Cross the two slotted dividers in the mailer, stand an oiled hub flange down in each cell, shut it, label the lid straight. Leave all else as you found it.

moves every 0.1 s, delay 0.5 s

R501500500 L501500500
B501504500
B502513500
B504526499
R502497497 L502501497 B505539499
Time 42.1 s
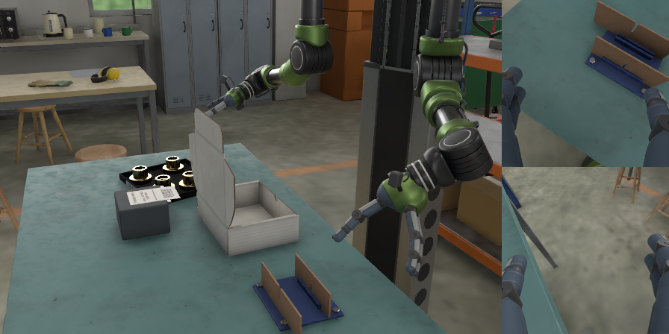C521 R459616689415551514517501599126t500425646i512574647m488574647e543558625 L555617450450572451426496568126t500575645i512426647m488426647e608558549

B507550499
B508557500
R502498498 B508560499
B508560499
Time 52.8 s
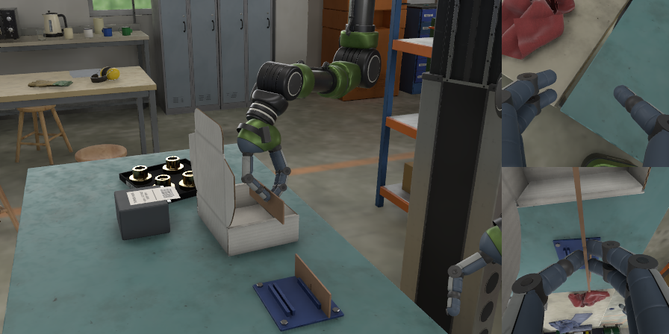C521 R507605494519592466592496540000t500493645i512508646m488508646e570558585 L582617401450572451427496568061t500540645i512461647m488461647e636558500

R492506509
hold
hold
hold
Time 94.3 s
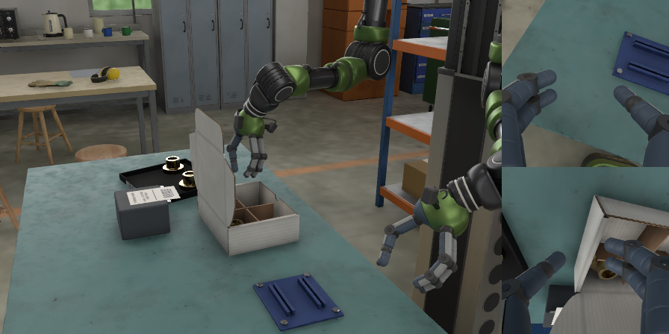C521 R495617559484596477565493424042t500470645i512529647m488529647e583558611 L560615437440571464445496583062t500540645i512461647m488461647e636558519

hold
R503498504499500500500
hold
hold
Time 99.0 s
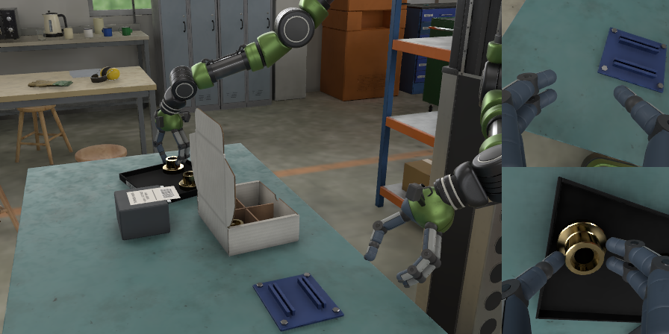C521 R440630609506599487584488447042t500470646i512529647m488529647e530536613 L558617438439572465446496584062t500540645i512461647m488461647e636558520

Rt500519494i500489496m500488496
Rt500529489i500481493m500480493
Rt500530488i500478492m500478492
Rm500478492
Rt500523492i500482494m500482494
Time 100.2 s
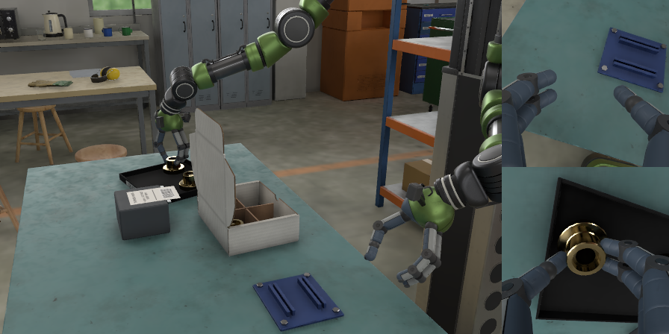C521 R440630610506599487584488447032t500474644i512524646m488524646e530536613 L558617438439572465446496584062t500540645i512461647m488461647e636558520

R506473494
R516466480
R528466464t500521493i500483495m500483495
R539470448t500524491i500481493m500481493
R544472440500501500500t500527489i500478492m500478492
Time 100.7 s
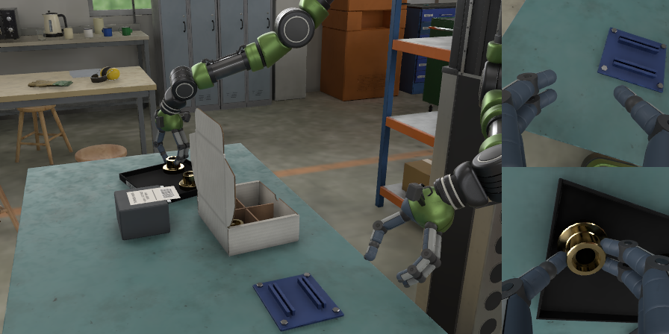C521 R440630610506599487584488447032t500474645i512524646m488524646e531537613 L558617438440572465446496584062t500540645i512461647m488461647e636558520

R546476436t500528489i500477492m500477492
R548479435
R549483435
R549485436500500499500
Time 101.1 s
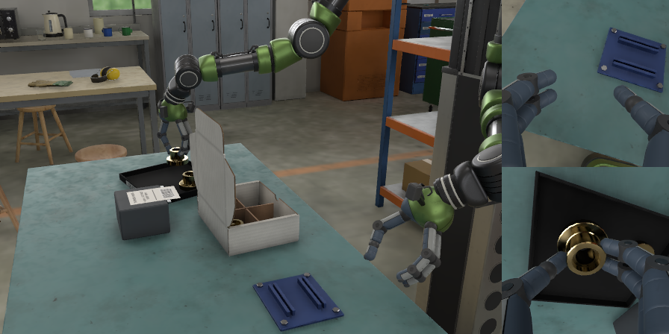C521 R447619600505599487584489447032t500474644i512524646m488524646e544546610 L558617438440572465446496584062t500540645i512461647m488461647e636558520

R550488436
R550491436
R551494435500500499500
R550496436
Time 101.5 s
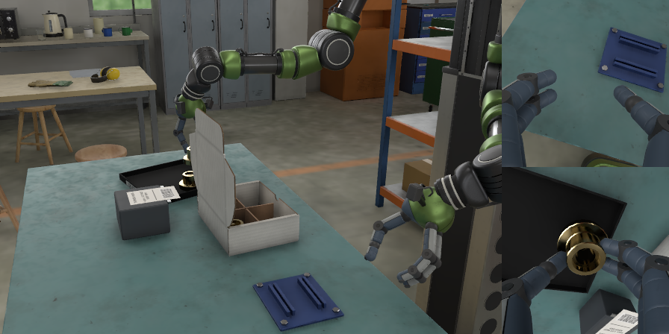C521 R464612577505599488583489446032t500474644i512523646m488523646e557551604 L558617438440572465446496584062t500540645i512461647m488461647e636558520

R548500442
R543504450499500500500
R534507463
R524508475499499500500
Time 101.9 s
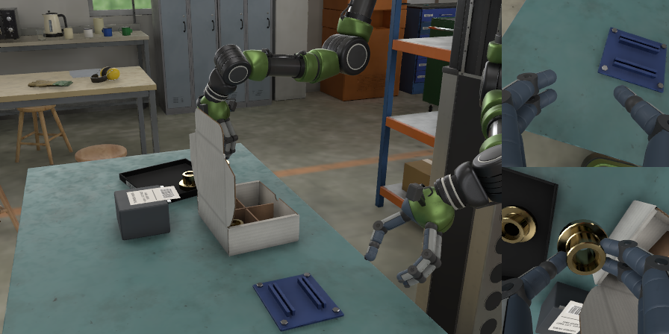C521 R481609555505599488583489446032t500474644i512523646m488523646e565553600 L558617438440572465446496584062t500540645i512461647m488461647e636558520

R514505487499499500500
hold
hold
R501499501
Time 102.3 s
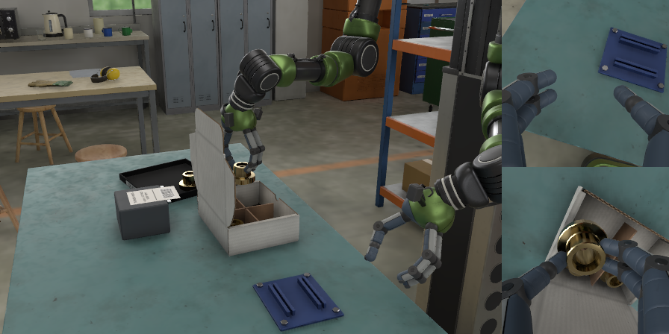C521 R496611537505599488583489446032t500474644i512523646m488523646e569553595 L558617438439572465446496584062t500540645i512461647m488461647e636558520

hold
hold
hold
hold
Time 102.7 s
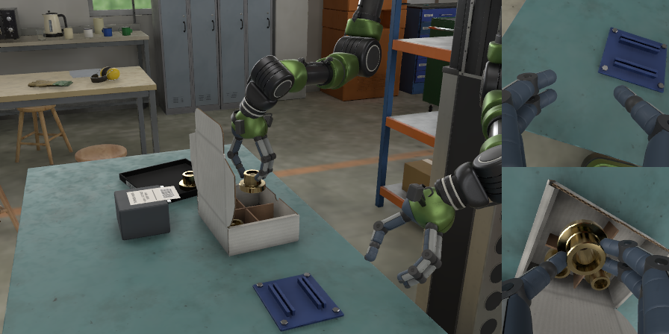C521 R500612533505599488584489447032t500474644i512523646m488523646e570553595 L558617438439572465446496584062t500540645i512461647m488461647e636558520

R500499502
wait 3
R501508501
R501518500
R501527500
R500530500
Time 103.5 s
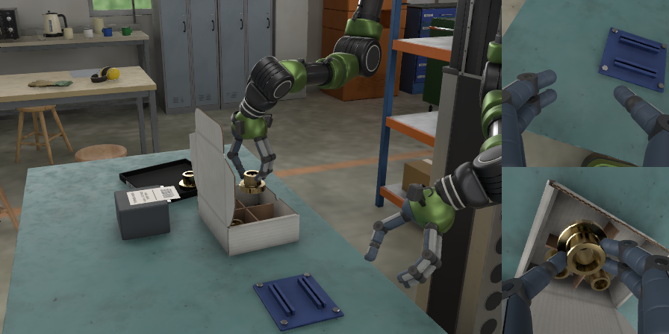C521 R499613534505599487584489447032t500474644i512523646m488523646e570554595 L558617438439572465446496584062t500540645i512461647m488461647e636558520

R500530501
R501527501
R501521501
R501514501
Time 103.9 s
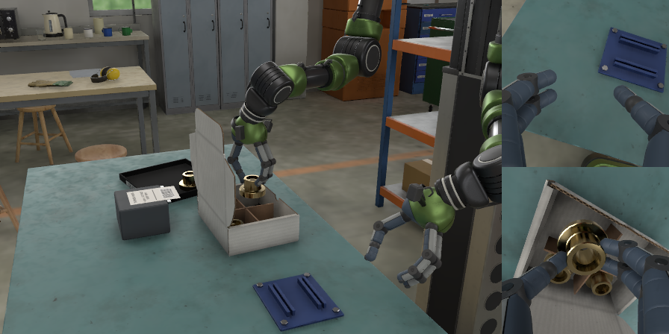C521 R500618533505599488584489447032t500474644i512523646m488523646e570553594 L558617438439572465446496584062t500540645i512461647m488461647e636558520

R501507501t500527489i500477491
hold
hold
hold
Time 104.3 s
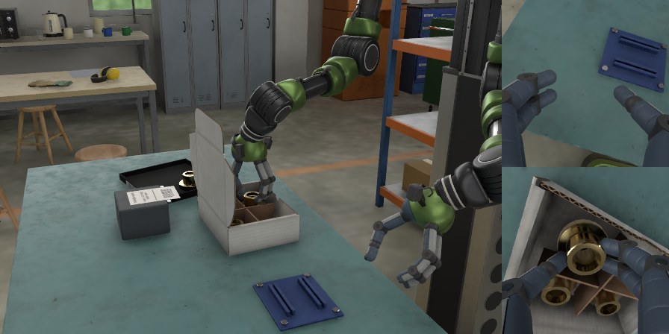C521 R499629533506599488584489447032t500474644i512523646m488523646e569553593 L558617438439572465446496584062t500540645i512461647m488461647e636558520

R501500501t500514496i500488497m500488497
R500499501t500501500i500499500m500499500
R500496501t500499500i500501500m500501500
R501492501t500498500i500503500m500503500
R501483501
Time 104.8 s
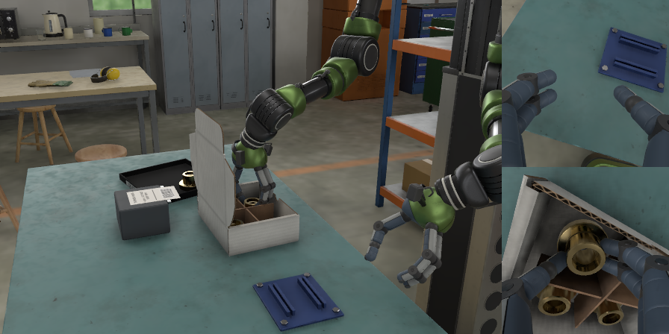C521 R499631533505599487584489447033t500474645i512524646m488524646e568553593 L558617438439572465446496584062t500540645i512461647m488461647e636558520

R501473501
R501467501
R501466501i500502500m500502500
R501476501
R501487501t500499501
Rm500501500
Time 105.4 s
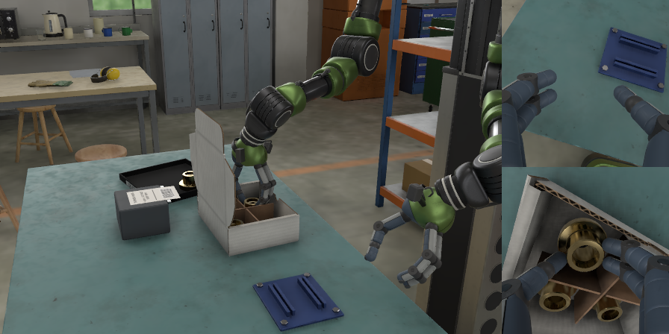C521 R499627533505599487584489447038t500471645i512527647m488526647e569553593 L558617438439572465446496584062t500540645i512461647m488461647e636558520

R500499501
hold
hold
R492495510499500500500t500492500i500508500m500508500
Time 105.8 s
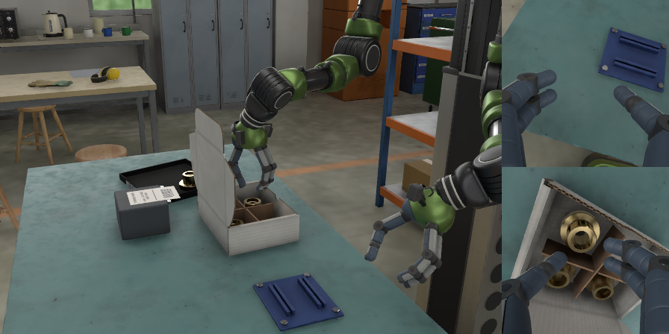C521 R500617533505599487584489447040t500471645i512528647m488528647e570553594 L558617438439572465446496584062t500540645i512461647m488461647e636558520

R482491521t500490500i500511500m500510500
R468491536498501499500i500509500m500509500
R458495547
R449500555
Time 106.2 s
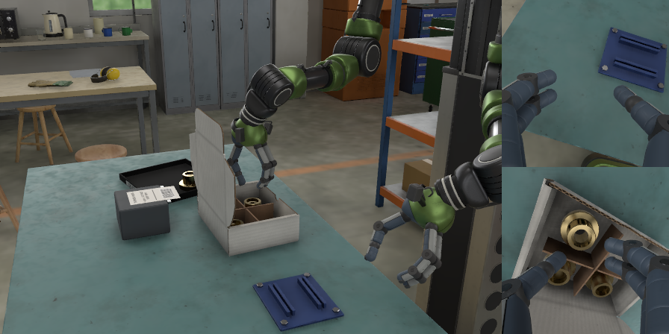C521 R499617533505599487584489447041t500470646i512528647m488529647e570553594 L558617438439572465446496584062t500540645i512461647m488461647e636558520

R446503558499500500500 L500499501
R445507560
R446510561499500500500
R451512557
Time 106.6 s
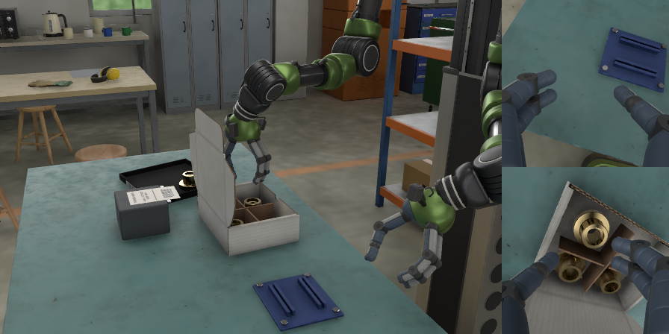C521 R492615541506599486584487447060t500461646i512538647m488538647e567553597 L558617438439572465446496584062t500540645i512461647m488461647e636558520

R457512551
R467510540
R477507529500500501500
R488504517
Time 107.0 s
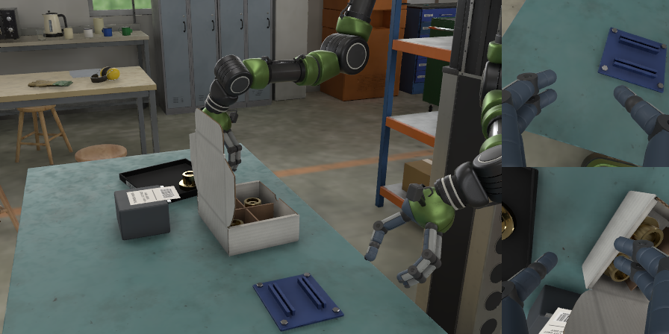C521 R473616560507599485583486447061t500460646i512539647m488539647e559551601 L558617438439572465446496584062t500540645i512461647m488461647e636558519

hold
hold
hold
hold
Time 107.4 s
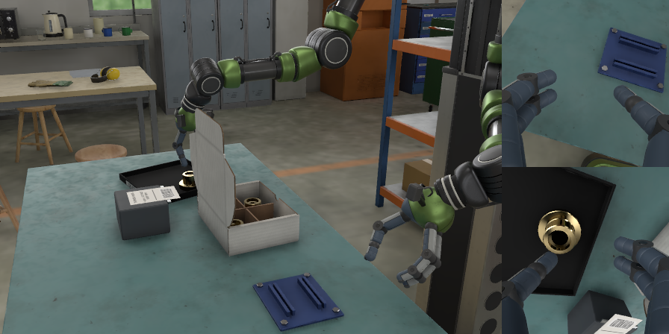C521 R458621577508598484583485447061t500460646i512539647m488539647e549548603 L558617438439572465446496584062t500540645i512461647m488461647e636558520

hold
hold
R500499499
hold
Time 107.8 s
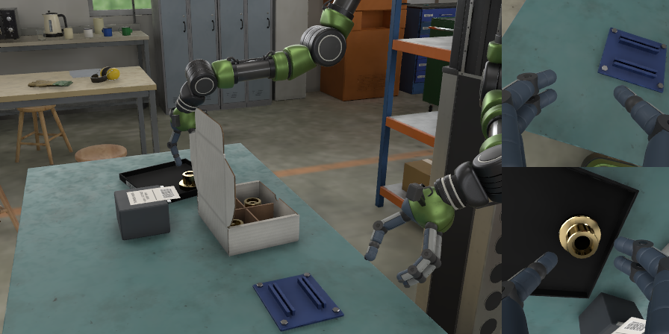C521 R456621579507598484583485447061t500460646i512539647m488539647e548547604 L558617438439572465446496584062t500540645i512461647m488461647e636558520

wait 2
R501510500t500504500i500496500m500496500
R502519499t500505500i500495500m500495500
R502525499t500505500i500495500m500495500
R501521499t500505500i500495500m500495500
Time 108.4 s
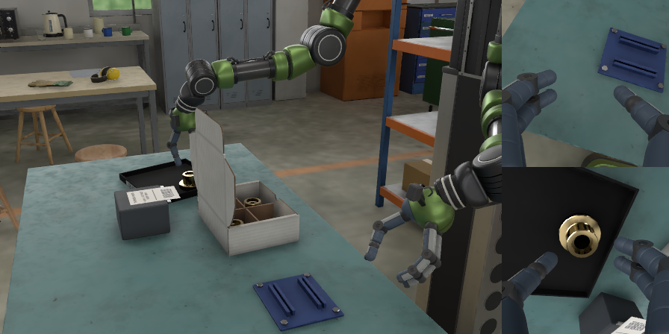C521 R456621579507598484583486447061t500460646i512539647m488539647e548547604 L558617438439572465446496584062t500540645i512461647m488461647e636558520

R501514500t500506500i500495500m500495500
Rt500506500i500495500m500495500
Rt500506500i500495500m500495500
Rt500506500i500495500m500495500
Rt500501500i500495500m500495500
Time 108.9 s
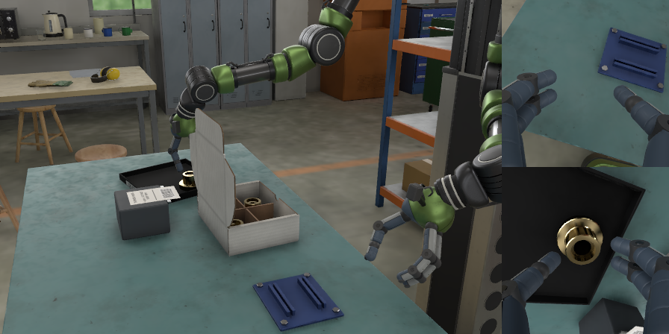C521 R456628579507598484583485447052t500465646i512534647m488534647e546546603 L558617438439572465446496584062t500540645i512461647m488461647e636558520

Ri500495500m500495500
Ri500499500m500495500
Rt500513496i500493498m500493498
Rt500525491i500485495m500486495
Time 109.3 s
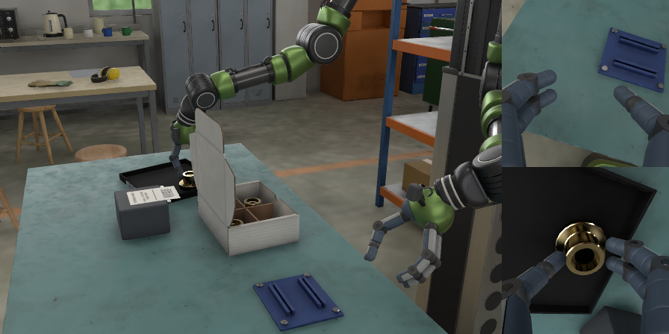C521 R456630579507598484583485447040t500471646i512528647m488529647e546546603 L558617438439572465446496584062t500540645i512461647m488461647e636558520

Rt500528488i500481493m500482493
Rt500522492i500484495m500485495
Rt500520493
hold
hold
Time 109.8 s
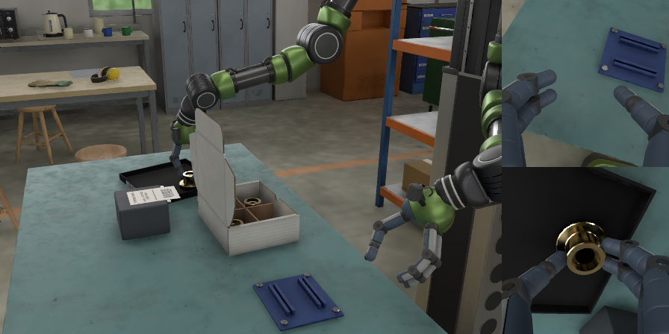C521 R456630579507598484583485447033t500474645i512525647m488524647e546546603 L558617438439572465446496584062t500540645i512461647m488461647e636558520

R501497501
hold
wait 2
R502485499
R505472495
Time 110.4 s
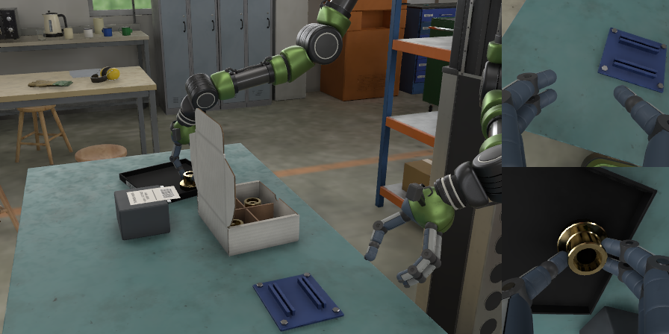C521 R456630579507598484583485447032t500475645i512525646m488524646e546546603 L558617438439572465446496584062t500540645i512461647m488461647e636558520

R515463480
R528461464t500522492i500483494m500483494
R538463449t500524490i500480493m500481493
R544466441t500527488i500478492m500479492
R547472436t500528488i500477492m500478492
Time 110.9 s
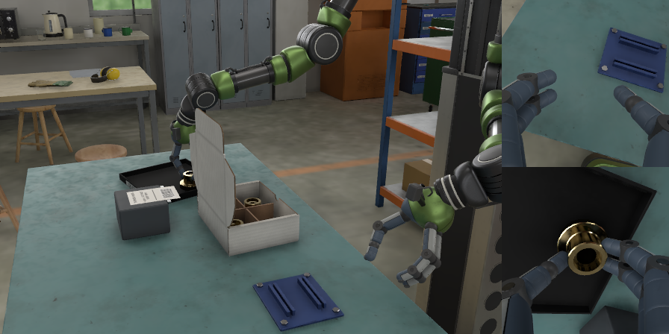C521 R456628578507598484583486447032t500475645i512525646m488524646e547547603 L558617438440572465446496584062t500540645i512461647m488461647e636558520

R549478435
R550486434
R552494434
R553500435
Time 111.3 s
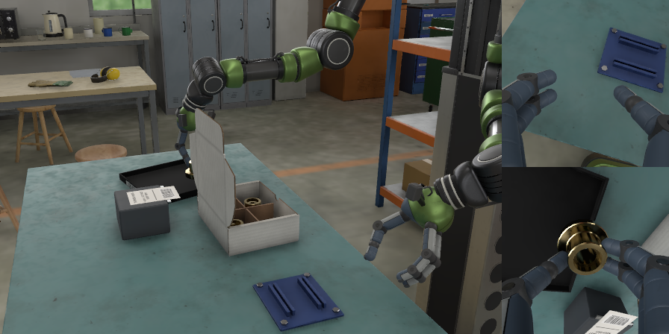C521 R466616566506599484583486447032t500475645i512525646m488524646e557551600 L558617438439572465446496584062t500540645i512461647m488461647e636558520

R553503436
R549504441
R544504447
R535504459
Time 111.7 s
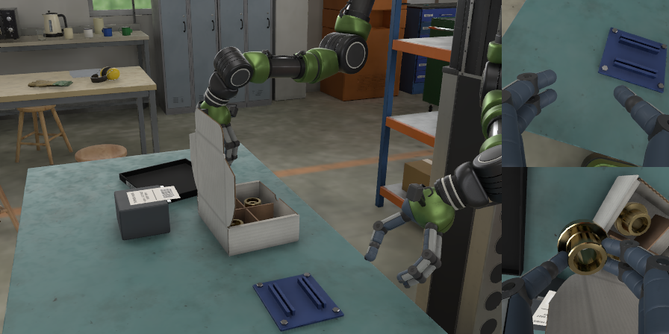C521 R482609543506599484583486447032t500476645i512525646m488524646e563552594 L558617438440572465446496584062t500540645i512461647m488461647e636558520

R525503471
R514500485
R507498494
hold
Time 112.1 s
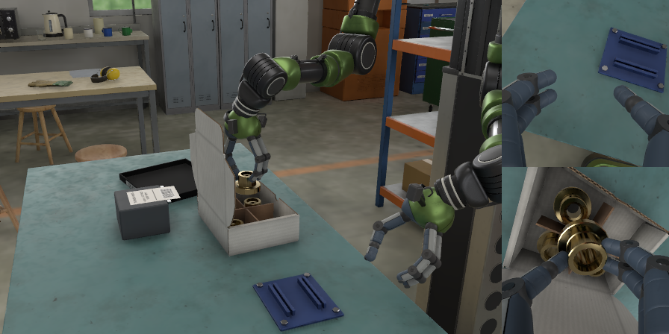C521 R500611521506599484583486447032t500476645i512525646m488524646e567550587 L558617438439572465446496584062t500540645i512461647m488461647e636558520

hold
hold
hold
hold
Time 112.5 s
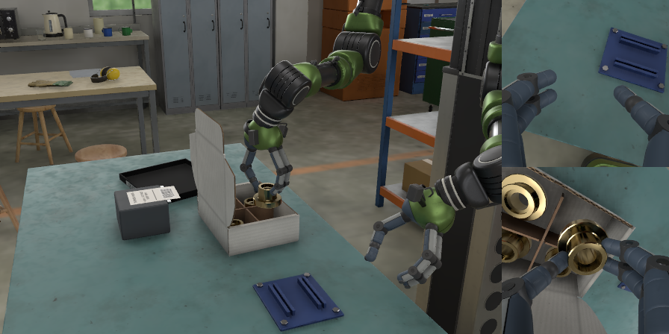C521 R508612511507599484583486447032t500476645i512525646m488524646e568549583 L558617438439572465446496584062t500540645i512461647m488461647e636558520

R500499502
R500499503
R500499503
hold
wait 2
